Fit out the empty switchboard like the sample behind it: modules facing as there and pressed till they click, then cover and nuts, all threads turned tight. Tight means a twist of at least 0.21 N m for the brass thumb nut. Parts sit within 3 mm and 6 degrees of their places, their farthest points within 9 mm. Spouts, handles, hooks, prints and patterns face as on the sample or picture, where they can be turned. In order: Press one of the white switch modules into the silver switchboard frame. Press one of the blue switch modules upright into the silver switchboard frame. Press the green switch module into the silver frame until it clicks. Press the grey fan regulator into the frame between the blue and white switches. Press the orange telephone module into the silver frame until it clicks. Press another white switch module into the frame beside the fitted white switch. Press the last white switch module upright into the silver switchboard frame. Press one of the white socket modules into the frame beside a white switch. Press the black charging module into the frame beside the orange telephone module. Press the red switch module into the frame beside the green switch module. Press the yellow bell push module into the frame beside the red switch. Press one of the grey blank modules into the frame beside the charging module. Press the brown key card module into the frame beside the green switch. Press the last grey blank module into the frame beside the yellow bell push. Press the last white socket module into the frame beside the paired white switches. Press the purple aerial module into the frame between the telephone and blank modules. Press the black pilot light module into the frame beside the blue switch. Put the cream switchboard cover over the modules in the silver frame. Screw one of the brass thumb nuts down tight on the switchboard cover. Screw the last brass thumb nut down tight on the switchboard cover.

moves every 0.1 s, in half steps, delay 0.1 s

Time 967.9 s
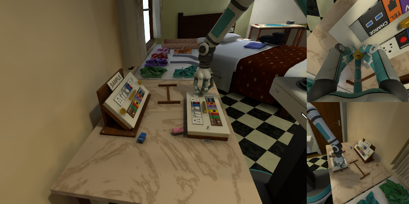C530 R567610469500600500402500518024t500480646i520494647m513517647r489516647l482495646e608468420

R500498500502502501500t500504499i495502498m496495498r504496498l505501498
R500498500500502500500t500499500i501500500m500501500r500501500l499500500
R500496500500502500500
R502492501t500500499m500501499r500501499
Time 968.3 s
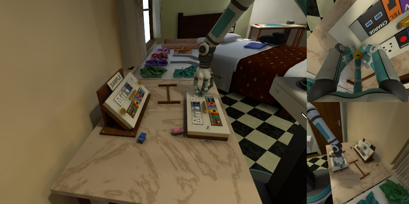C530 R566610469500600500402500519026t500479647i521493647m513517647r488517647l481494646e608468419

R502488499t500500499i500500499m500501499r500501499l499500499
R501484498500498500500t500498499i502500499m502502499r498502499l497499499
R501482498500496500500t500496499i503499499m503503500r497503500l496499500
R502488499500496500500m502502500r497503500
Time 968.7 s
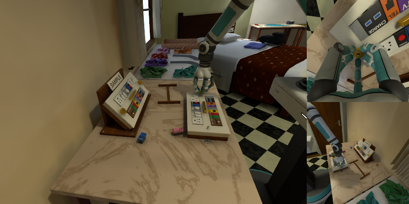C530 R566608469500600500402500519029t500478646i522493647m514519646r488518646l479494645e608467418

Rt500498500l498499501
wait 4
Rm499500500
Rl499499500
hold
hold
R489498511t500502500i497501500m499498500r502497500l503501500
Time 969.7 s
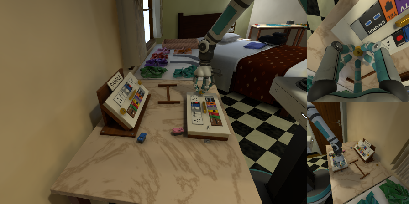C530 R566606469500600500402500517036t500474646i525492646m515521646r485521646l475492646e609466418

R475498524t500506500i494502500m497495500r504495500l507502500
R468500533t500509500i491503500m495492500r506492500l510503500
R471504531t500511500i489504500m494491500r506491500l510503500
R482510520t500503499i495502498m497496498r503495498l505502498
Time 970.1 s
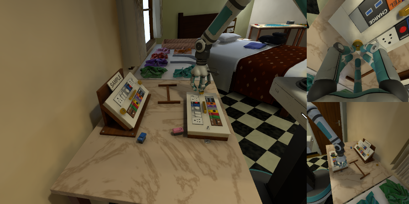C530 R562606473500600500402500517026t500480646i520493647m513517647r488517647l481493647e606469420

R494512507t500507496i488504493m492490493r508489493l512504493
R502508499t500512493i482506489m489485489r511485489l518506489
R512502495t500501502i500500502m500500502r500500502l500500502
R528500497t500496503i505499503m503504503r497503503l495499503
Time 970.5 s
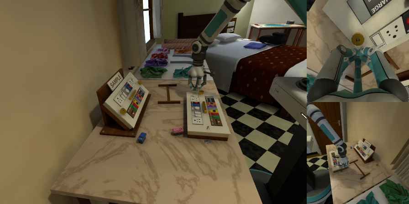C530 R559609476500600500402500517005t500488643i509497643m506508643r494508643l491496643e604472423

R543498501t500499500i501500500m500500501r500499500l500501500
R547498496t500501500i501499501m501501501r500501501l499500501
R545500485t500503499i500497501m499497499r502498499l502501499
R542500476t500507497i495500498m495491494r506492494l509503495
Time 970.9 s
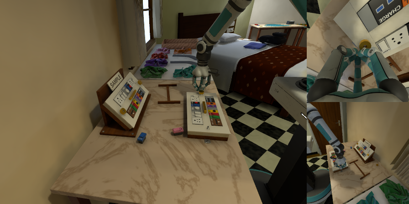C530 R566609476500600500402500518011t500486646i508499642m508512646r493510646l488496645e608469422

R536500473t500512493i489503493m490485489r510485489l516506489
R523500463t500506497i496501498m498491496r506493495l508503496
R506500454t500500499i504498503m504498501r502500500l500501500
R494502453t500500499r501500500
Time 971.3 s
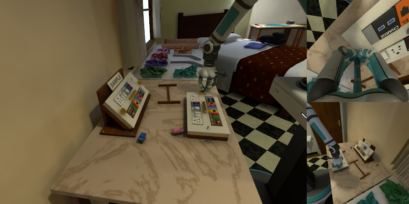C530 R574609471500600501402500518005t500489645i506498642m503509643r493507644l491496644e611466420

R485502457t500502499
R473500470l501502499
R462500481i500501500r502501500
R456502492
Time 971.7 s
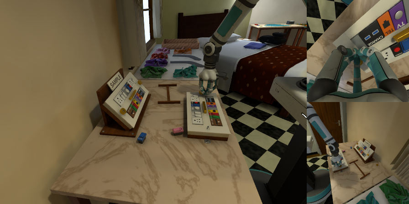C530 R571609462500600501402500518007t500486646i510496645m507510645r493505644l489494645e610464416

R456500501
R464498517l499504499
R472500534l498504500
R481502540t500502499
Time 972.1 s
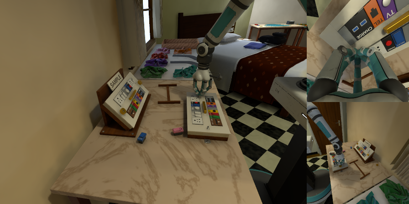C530 R562609462501600500402500518008t500487646i510497645m508510646r494508645l491495644e606467416

R488500542
R508498546t500504498i493502496m495493495r505492495l506502497
R529498539t500509495i486504491m491487490r510486489l513504492
R535500530t500509495i485504490m490486489r510485488l514504491
